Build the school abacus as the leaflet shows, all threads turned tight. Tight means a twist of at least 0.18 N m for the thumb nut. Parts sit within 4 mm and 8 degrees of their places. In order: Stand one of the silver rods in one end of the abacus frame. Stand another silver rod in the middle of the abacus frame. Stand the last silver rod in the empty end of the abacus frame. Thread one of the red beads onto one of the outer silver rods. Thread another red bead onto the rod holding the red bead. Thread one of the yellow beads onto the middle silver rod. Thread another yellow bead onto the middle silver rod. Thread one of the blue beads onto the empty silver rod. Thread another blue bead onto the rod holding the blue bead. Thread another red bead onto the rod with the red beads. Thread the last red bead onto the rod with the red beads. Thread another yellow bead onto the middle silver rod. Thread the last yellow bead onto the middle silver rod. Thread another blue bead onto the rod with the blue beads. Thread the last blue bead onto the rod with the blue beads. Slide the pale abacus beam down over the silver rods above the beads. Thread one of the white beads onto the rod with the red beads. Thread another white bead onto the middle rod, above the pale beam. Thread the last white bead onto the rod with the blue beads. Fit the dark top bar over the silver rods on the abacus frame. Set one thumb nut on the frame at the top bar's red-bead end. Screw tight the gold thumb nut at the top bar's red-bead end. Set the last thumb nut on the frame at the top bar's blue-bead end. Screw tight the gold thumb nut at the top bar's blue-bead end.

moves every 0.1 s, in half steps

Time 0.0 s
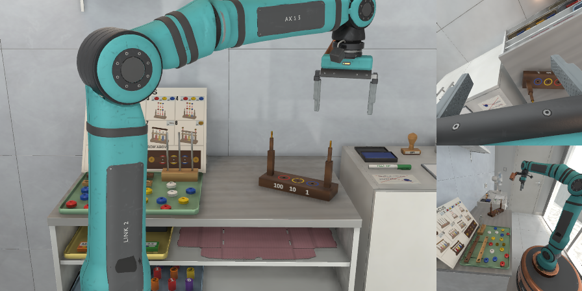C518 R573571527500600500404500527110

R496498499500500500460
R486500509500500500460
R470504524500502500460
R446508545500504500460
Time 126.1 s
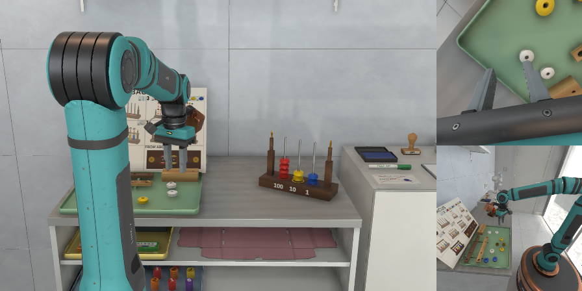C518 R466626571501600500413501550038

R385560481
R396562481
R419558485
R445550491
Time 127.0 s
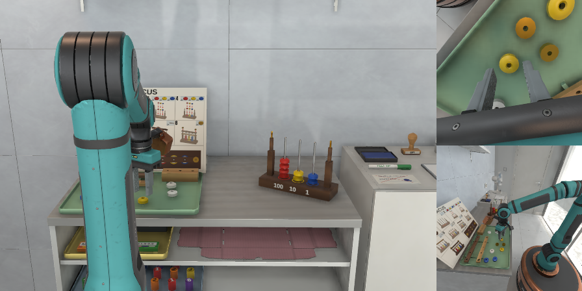C518 R444641568500600500413500550038

hold
hold
R502498499
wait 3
R500510498
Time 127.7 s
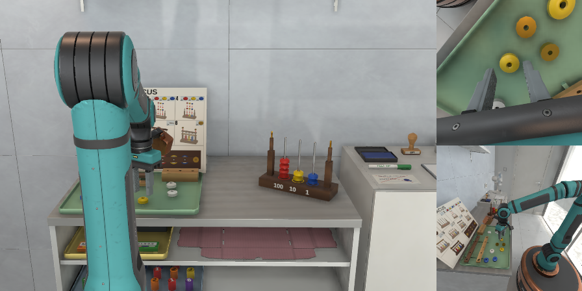C518 R445641568500600500413500550038

R500520498
R500530498
R500530498
R500524498
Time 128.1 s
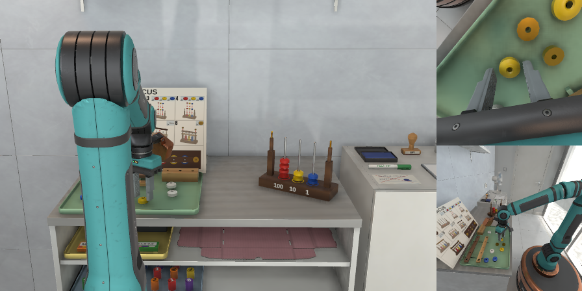C518 R445646568500600500413500550038

R500518498
hold
R499504498
hold
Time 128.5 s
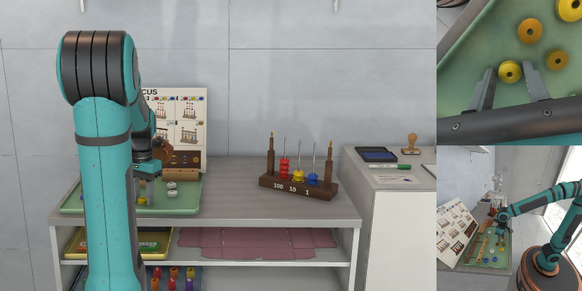C518 R445648568500600500413500550038

R500500498500500500462
R500498498
hold
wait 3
R502480499
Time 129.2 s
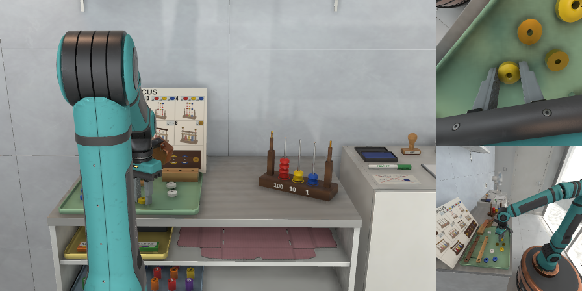C518 R445648568500600500413500550028

R510460500
R534442506
R559434512
R586432521
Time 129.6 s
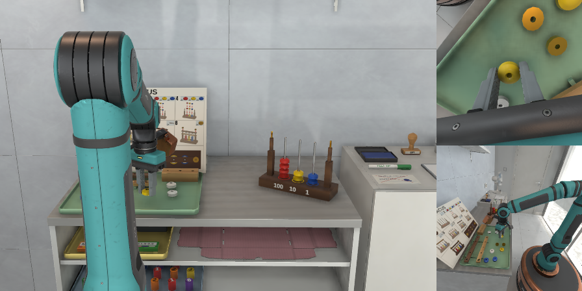C518 R449640569500600500413500550028

R603434525
R615438528
R619440527
R621442527
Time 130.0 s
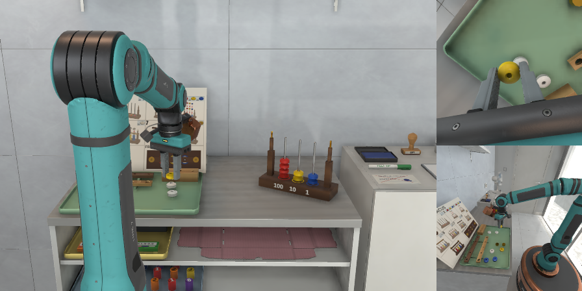C518 R467630574499600500413499550028

R621444527
R621446527
R621446529
R621446527
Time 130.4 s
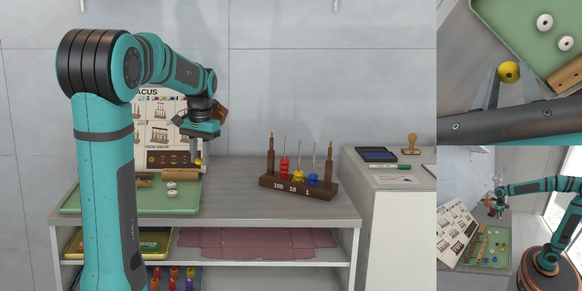C518 R488621579499600500413499550028

R621446529
R621448527
R622448530
R623450528
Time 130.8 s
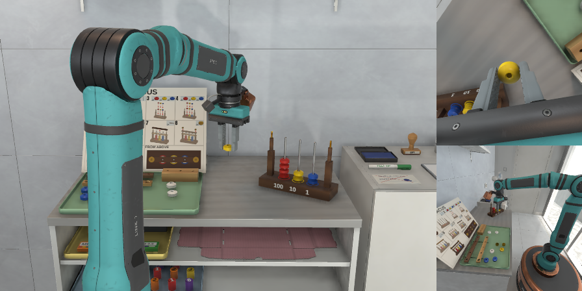C518 R509612584499600500413500550028

R622452530
R621454527500502498500
R623456528
R625460528
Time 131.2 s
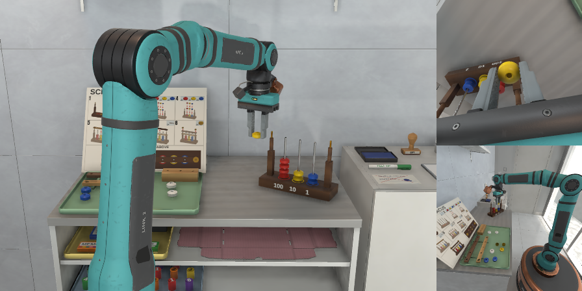C518 R530604589500600500414500551028

R624464530
R622472530
R617478528
R596490521
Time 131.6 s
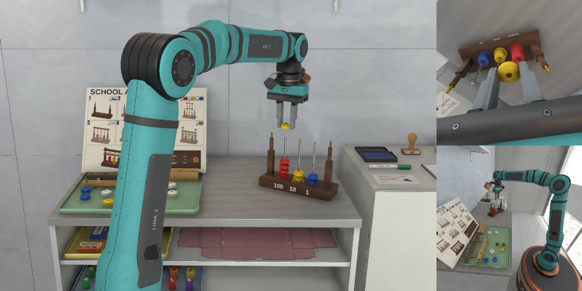C518 R551599594500600500414500551028

R569498514
R535502507
R514500503
hold
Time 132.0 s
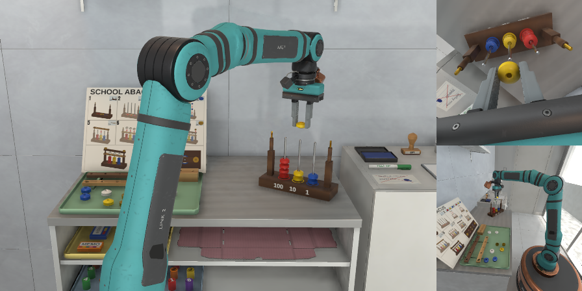C518 R560599596500600500414500551028

hold
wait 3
R494496499
hold
hold
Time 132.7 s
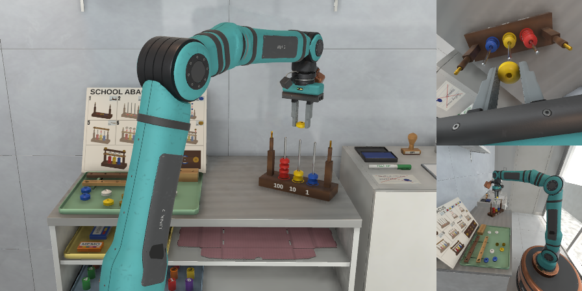C518 R560599597500600500414500551028

hold
hold
R498516500
R498534500
R498546500
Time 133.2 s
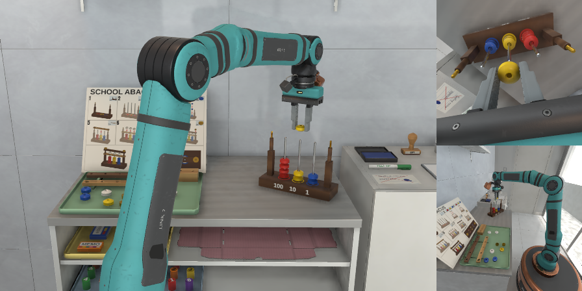C518 R560603597500600500414500551028

R498546500
R497540497
R499540498
R499544498
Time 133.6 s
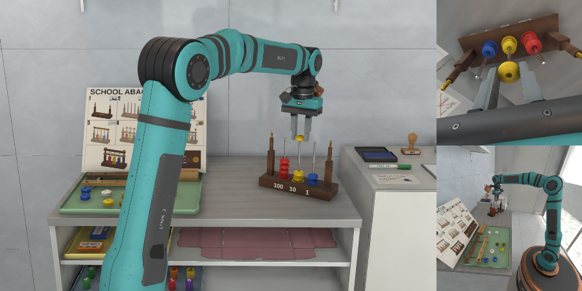C518 R560611597500600500414500551028

R498554500
R496562499
R496564499
R499552498
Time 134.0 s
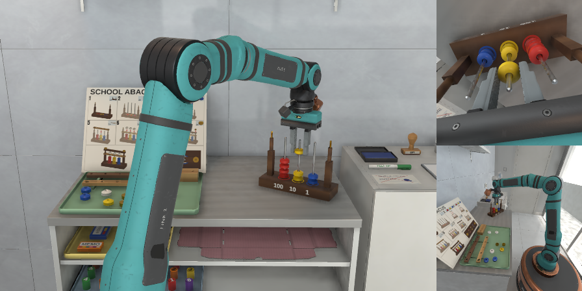C518 R560621597500600500414500551028

R499538498500500500510
R498520500
hold
hold
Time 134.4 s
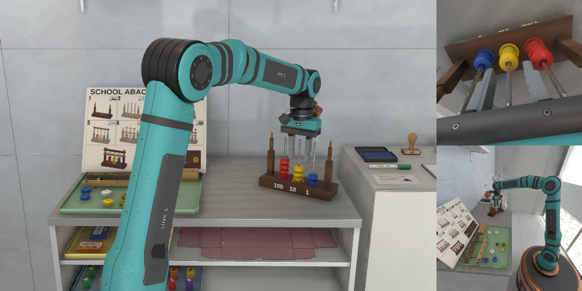C518 R560626597500600500414500551038

hold
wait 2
R499474498
R499446498
R499410498
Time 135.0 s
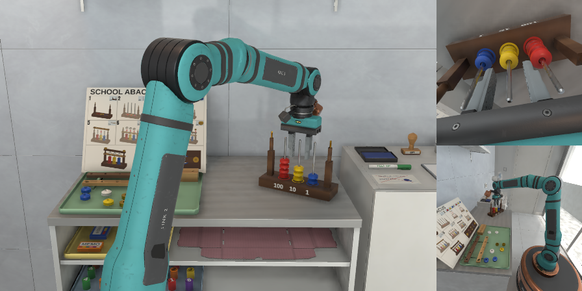C518 R560622597500600500414500551038

R496384499
R494374499500502500500
R486380497
R471410493500504500500
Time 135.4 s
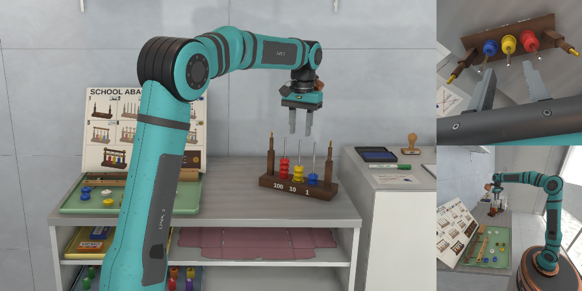C518 R559603597500600500414500551038

R451442488
R422480481500504500500
R395510475500506500500
R378526470500506500500
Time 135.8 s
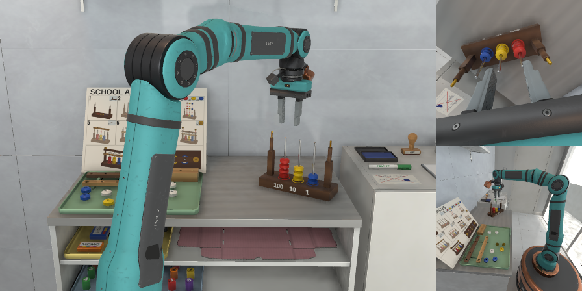C518 R548597594500600500416500554038

R368534468500508500500
R368534468500508500500
R366534468500508500500
R366530468500506500500
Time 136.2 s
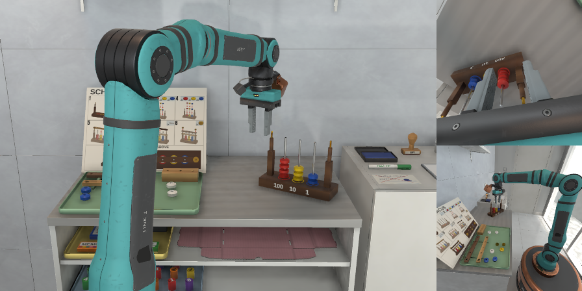C518 R526603589501600500418501557038

R364530467500506502500
R364528467500506502500
R364528467500508502500
R366526468502508500500
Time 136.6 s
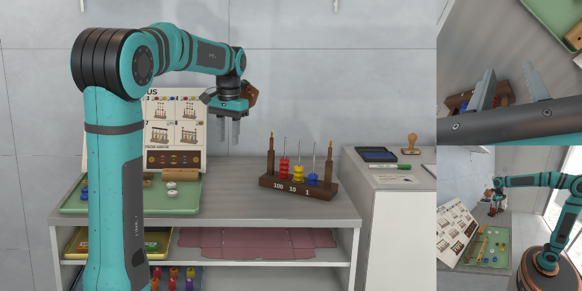C518 R503609583500600499420501561038

R366526468502508500500
R366526468
R364524467500506502500
R363526469500508502500
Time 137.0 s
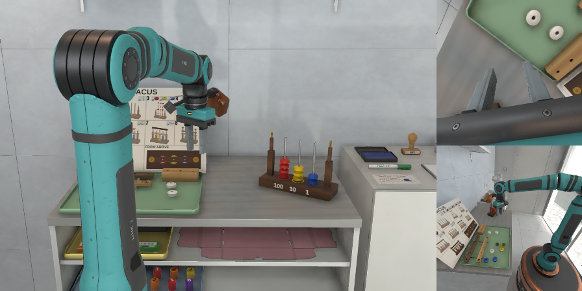C518 R480614578501600500423501564038

R364526467500508502500
R366528468500508502500
R368528468500508502500
R368534468
